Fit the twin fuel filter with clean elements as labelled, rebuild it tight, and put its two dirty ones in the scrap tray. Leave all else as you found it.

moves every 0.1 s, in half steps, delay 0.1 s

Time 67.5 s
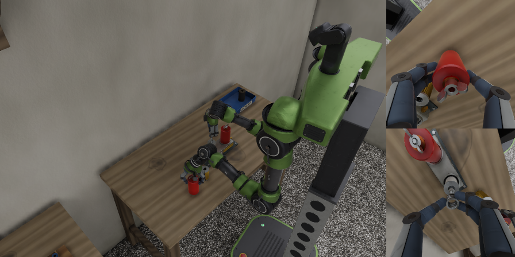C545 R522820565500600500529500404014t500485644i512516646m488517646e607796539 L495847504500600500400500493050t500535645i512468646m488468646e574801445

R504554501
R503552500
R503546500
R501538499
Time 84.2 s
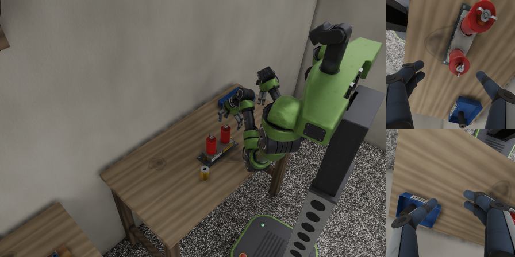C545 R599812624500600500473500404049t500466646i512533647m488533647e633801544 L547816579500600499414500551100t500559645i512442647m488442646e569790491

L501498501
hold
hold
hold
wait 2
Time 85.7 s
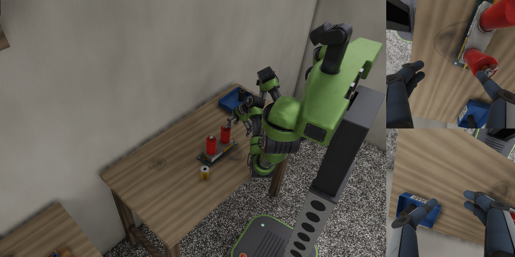C545 R599812624500600500473500404049t500466646i512533647m488533647e633801544 L560825575500600500415500553100t500559645i512442647m488442646e573794483

L485502534
L466498528
L449498519t500502500
L441498494t500504500
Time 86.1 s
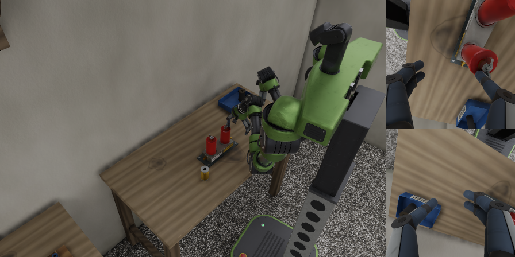C545 R599812624500600500473500404049t500466646i512533647m488533647e632801544 L558827580500600500415500553098t500557646i512442647m488442646e573792487

L447498468
L471498444t500504500
L501498432
L533498442t500502500
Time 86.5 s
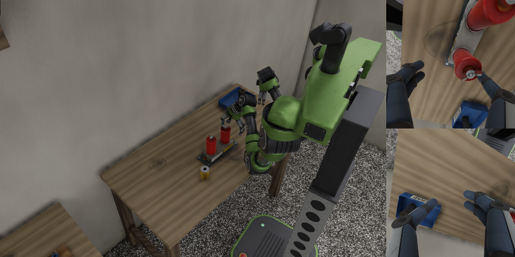C545 R599812624500600500473500404049t500466646i512533647m488533647e633801544 L550827579500600500415500553101t500560646i512442647m488442646e570793485

L554498464t500499500
L562498498
L556498529t500496500
L532498553t500495500
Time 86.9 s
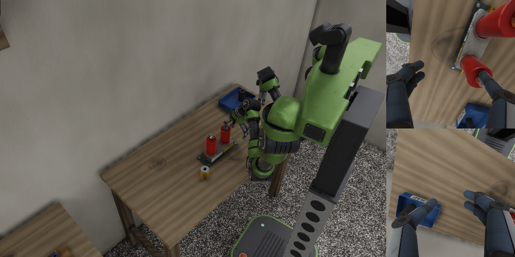C545 R598811624500600500473500404049t500466646i512533647m488533647e633801544 L555826572500600500415500553105t500564645i512442647m488442646e572795480

L509498569
L472498558t500499500
L447498535
L436496498
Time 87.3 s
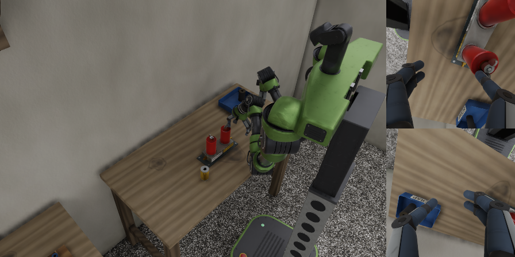C545 R599812624500600500473500404049t500466646i512533647m488533647e632801544 L559826580500600499415500553097t500557645i512442647m488442646e573792487

L442498464t500503500
L468498442t500504500
L498498432t500504500
L532498444
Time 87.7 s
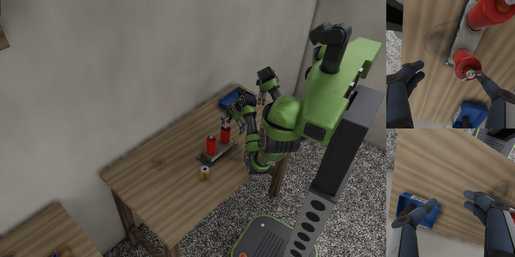C545 R599812624500600500473500404049t500466646i512533647m488533647e633801544 L550826578500600500415500553100t500559646i512442647m488442646e570793486

L556498465
L564498497
L558498528t500497500
L533498551t500495500
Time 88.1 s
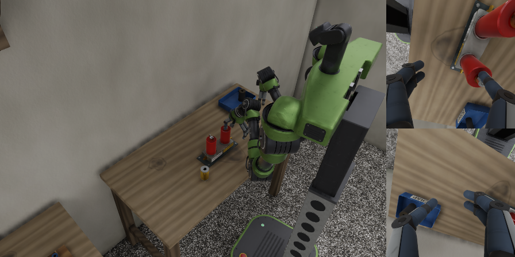C545 R599812624500600500473500404049t500466646i512533647m488533647e633801544 L556826572500600500415500553104t500563645i512442647m488442646e572795480

L512496569t500495501
L474500559
L449498536t500501500
L438498499t500503499
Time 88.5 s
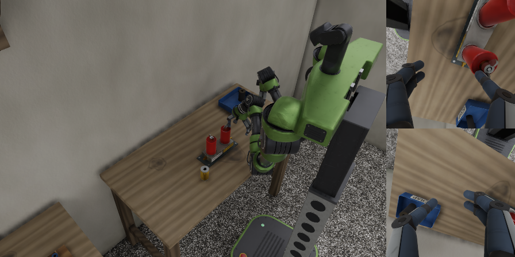C545 R599812624500600500473500404049t500466646i512533647m488533647e632801544 L559826580500600499415500553097t500556646i512442647m488442646e573792487

L442496467t500504499
L467496443t500505499
L497498433
L530498442
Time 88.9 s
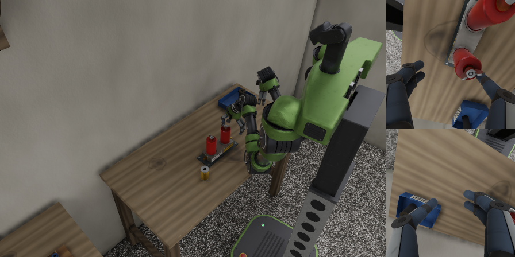C545 R599812624500600500473500404049t500466646i512533647m488533647e633801544 L551826579500600500415500553099t500559645i512442647m488442646e571793486

L554498461
L562498495
L558498525t500497501
L535498550t500496501
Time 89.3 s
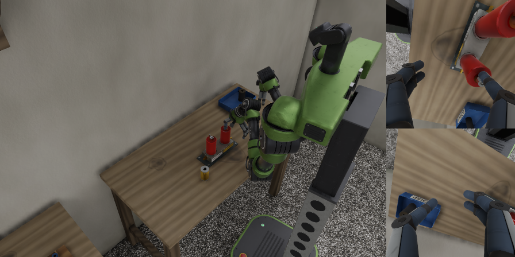C545 R599812624500600500473500404049t500466646i512533647m488533647e633801544 L556826572500600500415500553104t500563644i512442647m488442646e572795480

L512498569t500496501
L477500556
L454498533t500501500
L457498511t500502500
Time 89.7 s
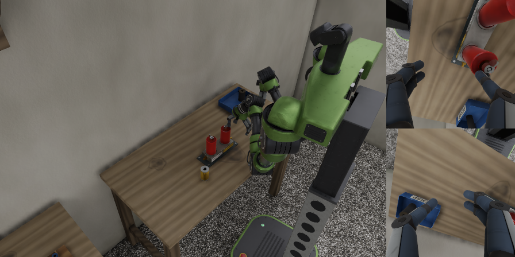C545 R599812624500600500473500404049t500466646i512533647m488533647e632801544 L559826580500600499415500553098t500557646i512442647m488442646e573792487

L470498498t500503500
Lt500504499
hold
Lt500504499
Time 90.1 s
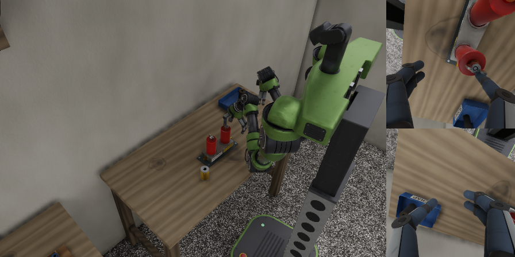C545 R599812624500600500473500404049t500466646i512533647m488533647e633801544 L554826582500600500415500553098t500557646i512442647m488442646e572791489

hold
L497498494
L483498483
L469498468
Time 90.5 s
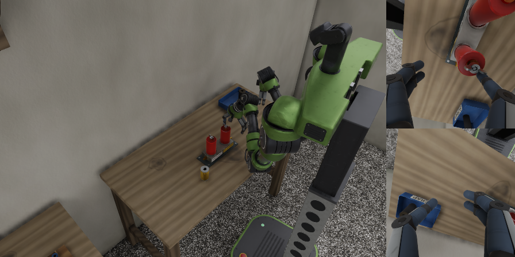C545 R599812624500600500473500404049t500466646i512533647m488533647e633801544 L554826582500600500415500553101t500560645i512442647m488442646e571791489

L477498450
L497498439
L529498444
L551498461t500499500
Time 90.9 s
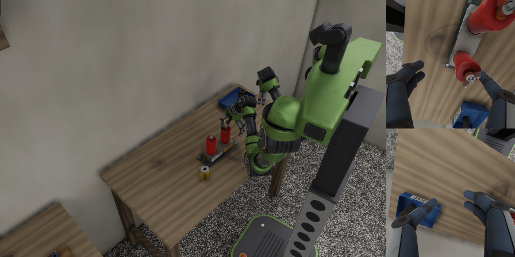C545 R599812624500600500473500404049t500466646i512533647m488533647e633801544 L550826576500600500416500554103t500562645i512442647m488442646e571794483

L562498492t500497500
L559498523t500496501
L538498550t500495501
L513498568t500495501
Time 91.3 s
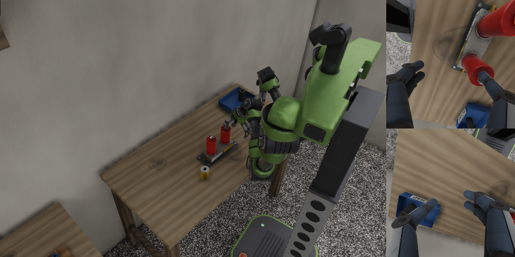C545 R598811624500600500473500404049t500466646i512533647m488533647e632800544 L557825572500600499415500552103t500562645i512442647m488442646e573795481

L477498562t500497501
L451498539
L446498505t500501500
L455498480
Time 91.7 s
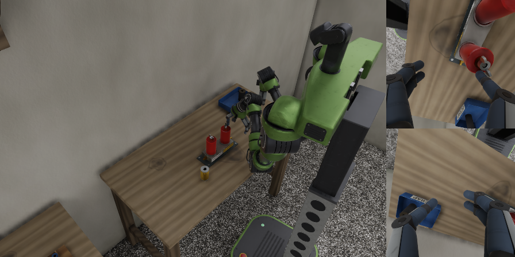C545 R599812624500600500473500404049t500466646i512533647m488533647e633801544 L557826582500600499415500553098t500558646i512442647m488442646e573791489

L472496474
hold
hold
hold
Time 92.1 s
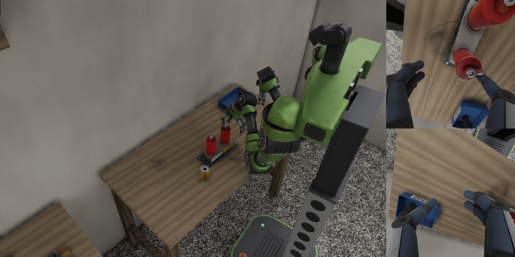C545 R598811624500600500473500404049t500466646i512533647m488533647e633801544 L551825579500600500415500553099t500559646i512442647m488442646e571792487

hold
hold
L477498511t500496500i500504500m500505500
L457502522t500488500i500512500m500513500
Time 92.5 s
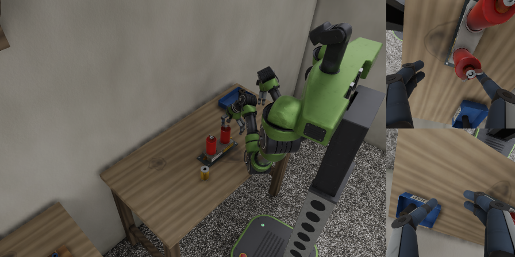C545 R599812624500600500473500404049t500466646i512533647m488533647e633801544 L551825580500600500415500553099t500559646i512442647m488442646e571792487

L449522530i500512500m500513500
L456546526t500489500i500512500m500513500
L470562518t500489500i500512500m500513500
L484566507t500488500i500512500m500512500
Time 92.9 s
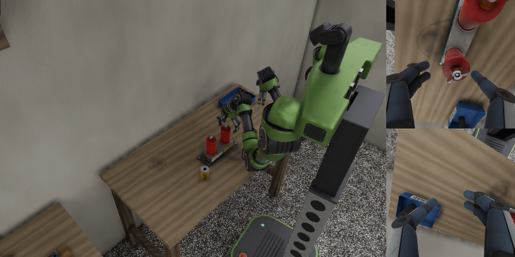C545 R599812624500600500473500404049t500466646i512533647m488533647e633801544 L545827583500600499415500553079t500548646i512452646m488454646e568790490

L494550500t500488500i500512500m500512500
Lt500499500i500501500m500501500
Lt500495499i500504500m500504500
Lt500487497i500509498m500510498
